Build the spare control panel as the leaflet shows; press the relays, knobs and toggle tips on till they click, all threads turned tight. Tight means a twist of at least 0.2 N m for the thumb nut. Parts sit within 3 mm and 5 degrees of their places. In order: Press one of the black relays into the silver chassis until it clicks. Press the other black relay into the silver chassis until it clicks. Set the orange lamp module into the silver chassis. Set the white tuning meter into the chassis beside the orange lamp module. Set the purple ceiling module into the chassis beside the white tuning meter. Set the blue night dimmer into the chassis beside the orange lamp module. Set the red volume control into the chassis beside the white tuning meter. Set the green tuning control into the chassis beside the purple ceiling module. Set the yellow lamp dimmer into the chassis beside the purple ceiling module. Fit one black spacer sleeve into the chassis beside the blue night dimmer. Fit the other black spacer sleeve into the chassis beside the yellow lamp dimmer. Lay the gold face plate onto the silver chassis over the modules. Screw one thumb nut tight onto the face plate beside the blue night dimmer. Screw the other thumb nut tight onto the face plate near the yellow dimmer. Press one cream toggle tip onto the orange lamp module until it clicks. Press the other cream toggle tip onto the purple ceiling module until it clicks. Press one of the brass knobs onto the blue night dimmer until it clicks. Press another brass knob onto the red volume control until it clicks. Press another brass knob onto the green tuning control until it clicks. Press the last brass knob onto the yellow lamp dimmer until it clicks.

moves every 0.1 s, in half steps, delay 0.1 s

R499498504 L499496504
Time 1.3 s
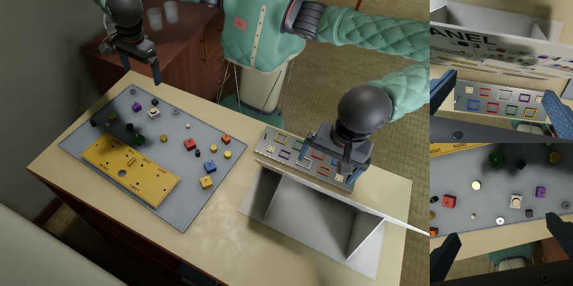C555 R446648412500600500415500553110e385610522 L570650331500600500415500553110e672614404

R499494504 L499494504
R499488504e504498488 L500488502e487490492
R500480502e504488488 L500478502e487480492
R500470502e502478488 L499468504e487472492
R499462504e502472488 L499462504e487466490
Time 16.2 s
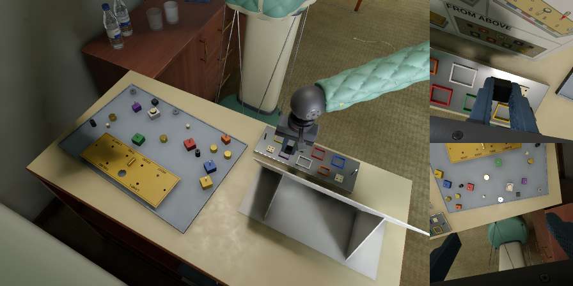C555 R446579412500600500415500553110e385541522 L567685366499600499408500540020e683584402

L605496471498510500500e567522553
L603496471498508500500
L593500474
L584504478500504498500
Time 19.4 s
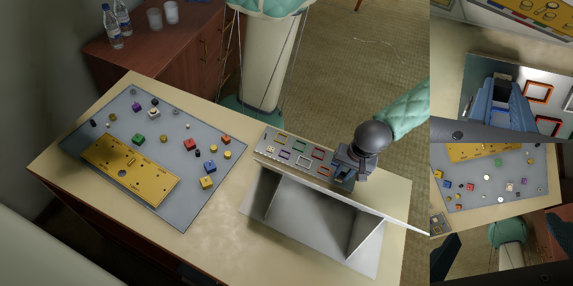C555 R446579412500600500415500553110e385541522 L606703354499600499412500547020e702592418

L499512504
L499516504
L499518504
L501518504
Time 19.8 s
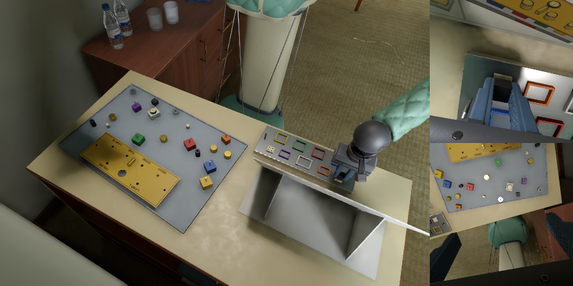C555 R446579412500600500415500553110e385541522 L606704354499600499412500547020e701593418

hold
L501514504500500500500
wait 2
L499508504
L499502504
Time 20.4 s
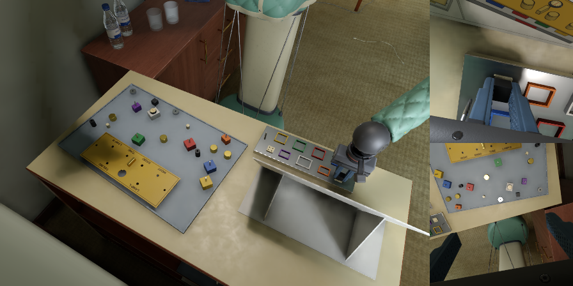C555 R446579412500600500415500553110e385541521 L606705354499600499412500547020e701593418

L499496504
L499492504
hold
hold
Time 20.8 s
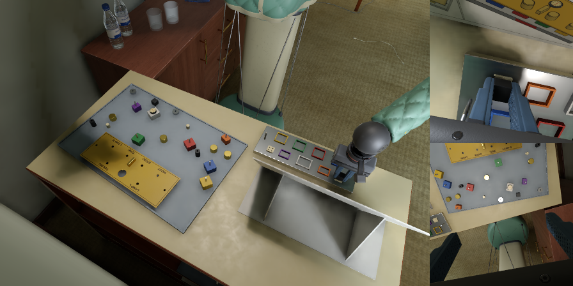C555 R446579412500600500415500553110e385541522 L606705354499600499412500547020e702593418

L499494504
L499496504500500500510
hold
hold
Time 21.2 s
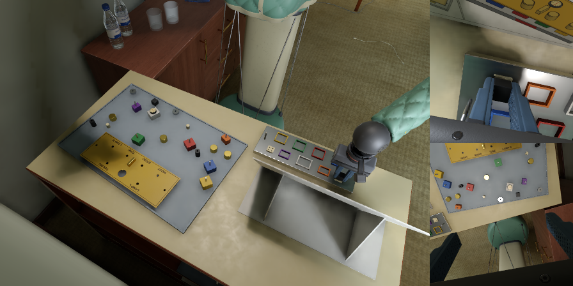C555 R446579412500600500415500553110e385541522 L606705354499600499412500547020e702593418

hold
L500496502
L500486502
L500474502
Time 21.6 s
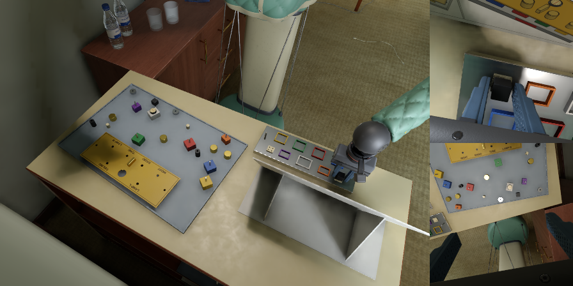C555 R446579412500600500415500553110e385541522 L606704354499600499412500547030e702593418

L499460504
L495450505500500500503
L488448510
L480454513
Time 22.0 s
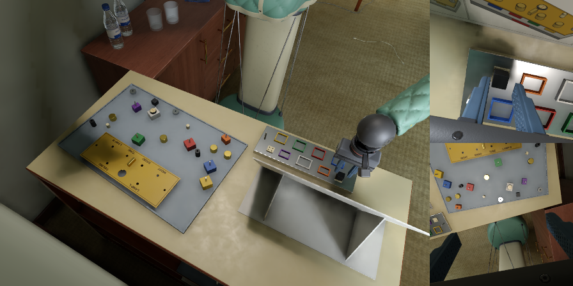C555 R446579412500600500415500553110e385541522 L606696355499600499412500547033e704592420

L469464520
L456470524
L445476530
L436482535500502500500e462490458
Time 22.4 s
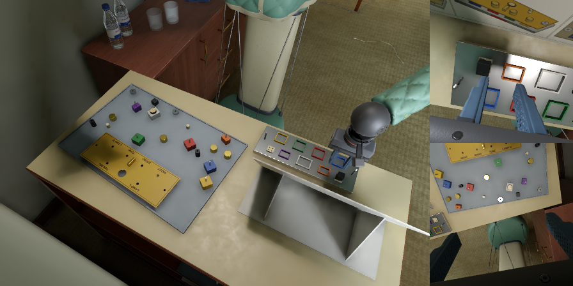C555 R446579412500600500415500553110e385541522 L597689359499600499412500547033e702591418

L425488541e453488448
L414492548500502500500e442490443
L405496552500504500500e434492439
L403496554500504500500
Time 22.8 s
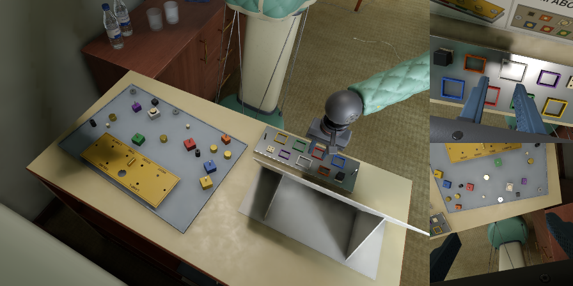C555 R446579412500600500415500553110e385541522 L579688368500600499413500548033e692589409

L401496554500504500500
L401498554500504500500
L401498556500504500500e409498436
Re504502486 L403496554500504500500e404494439
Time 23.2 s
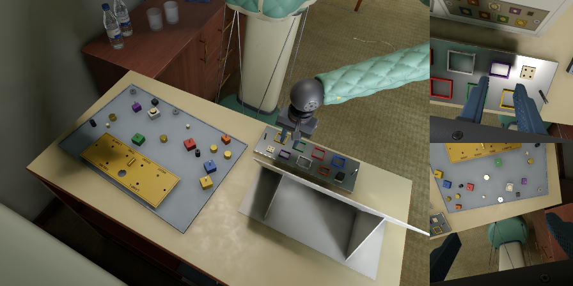C555 R446579412500600500415500553110e385541522 L561688378500600499414500551033e680589400

L399496555500504502500e400498440
Re506506487 L401498554500504502500e395502446
L401496554500504500500e388504449
L399498555500504500500e386508450
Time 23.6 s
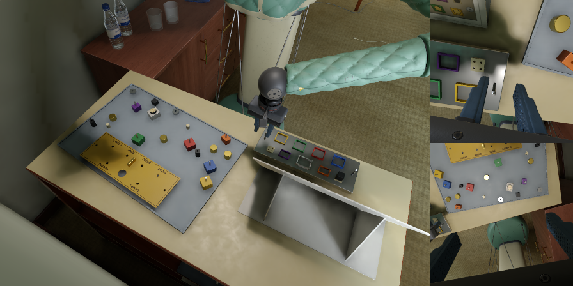C555 R446579412500600500415500553110e385540522 L538688390500600499415501553033e656588386

Re502510484 L399496555500504500500e385506458
L401496554500504500500e384504462
L401498556500504500500e379512468
L401494554500504502500e383508474
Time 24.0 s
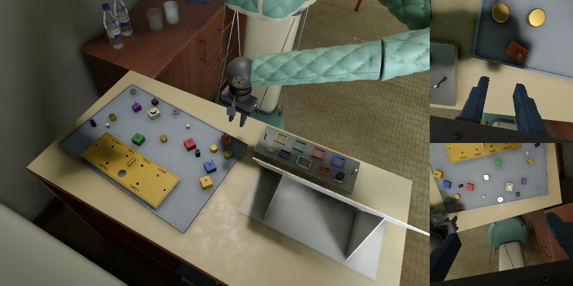C555 R446579412500600500415500553110e385541522 L519688400500600499417501555033e638588380

L401496554500504502500e380508478
L401498554500504500500e375512485
L399498555502504500500e378516490
L401496554502504500500e381516496
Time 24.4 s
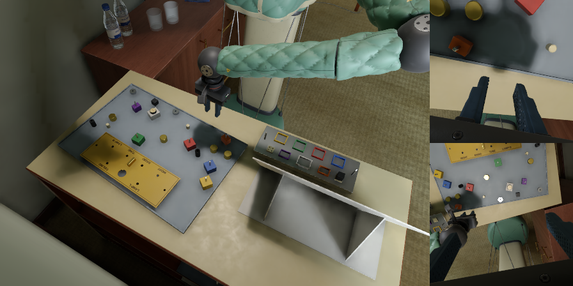C555 R446579412500600500415500553110e385540522 L498688411500600499418501558033e614589376

L403498554500504500500e380518502
L401496554500504502500e384518507
L401498554500504502500e383518513
L401498556500504500500e384520517
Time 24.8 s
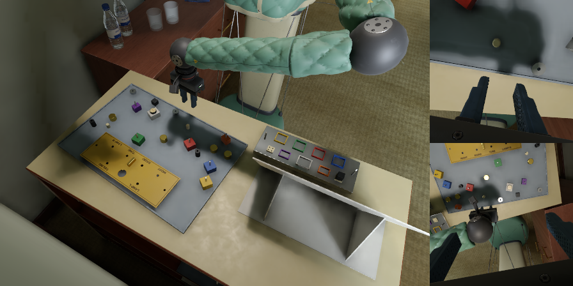C555 R446579412500600500415500553110e385540522 L477688422500600500420500560033e590591376

L401494554500504502500e388512521
L405500554
L410500549500502502500
L421504543500502500500
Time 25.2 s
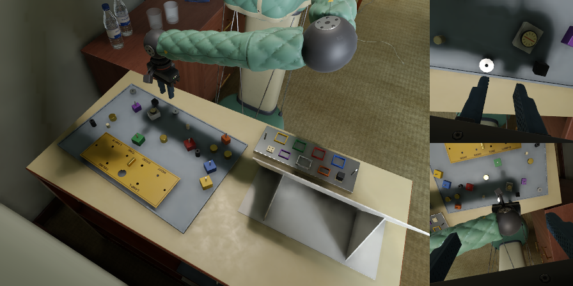C555 R446579412500600500415500553110e385540522 L454688435500600500422500562033e561594382

L438512533e429522526
L454518525e442520524
L471520516e463526517
L489516508e478524511
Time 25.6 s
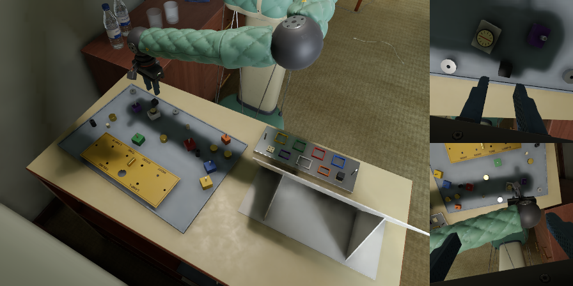C555 R446579412500600500415500553110e385540522 L443691440500600500422500563033e551596386

L500510502
hold
hold
hold
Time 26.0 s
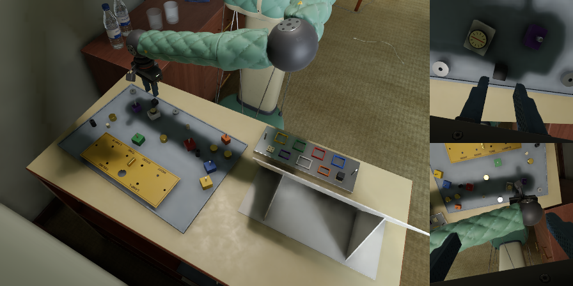C555 R446579412500600500415500553110e385540522 L442694440500600500422500563033e549598387

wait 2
L504498501
L506498501
hold
L504496501
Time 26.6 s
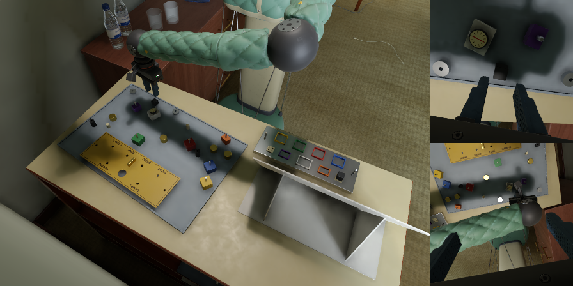C555 R446579412500600500415500553110e385540522 L442694440500600500422500563033e549598387

hold
hold
L502506500
L502516500500498500500
L504534501500496500500
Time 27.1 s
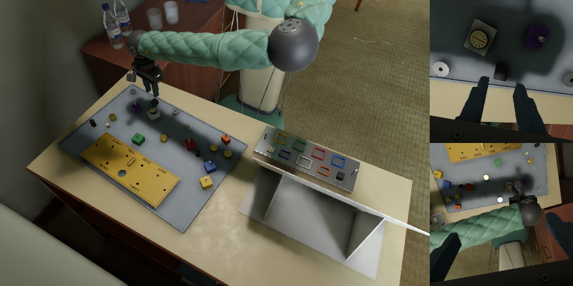C555 R446579412500600500415500553110e385540522 L442695440500600500422500562033e549599387

L504548501500496500500
L502548500
L502538500500498502500e489528508
L502526500e491520507
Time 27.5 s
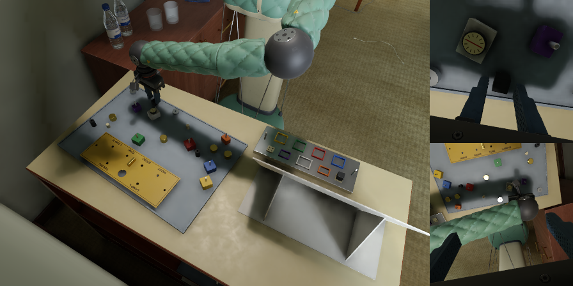C555 R446579412500600500415500553110e385540522 L442704440500600500420500561033e549605388

L502514500e497518504
hold
hold
L504496501500500500467
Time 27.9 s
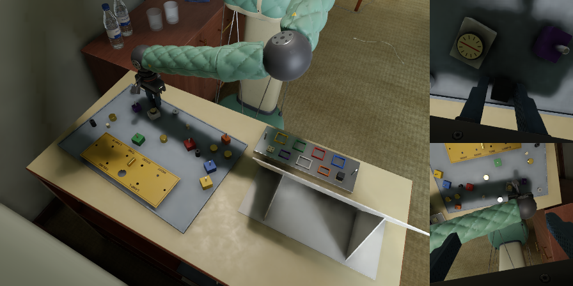C555 R446579412500600500415500553110e385540522 L442707440500600500420500560033e548607388

hold
hold
hold
hold
hold
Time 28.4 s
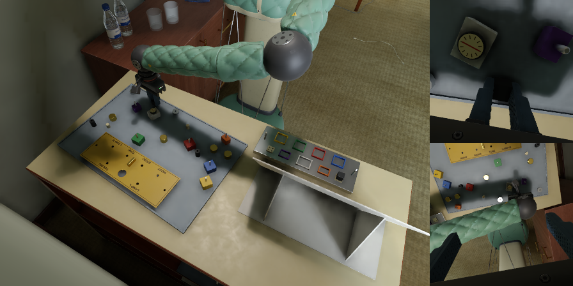C555 R446579412500600500415500553110e385540522 L443707440500600500420500560020e548607388

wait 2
L502486502
L502474502
L502452500
L504438501
L506434499e505468495
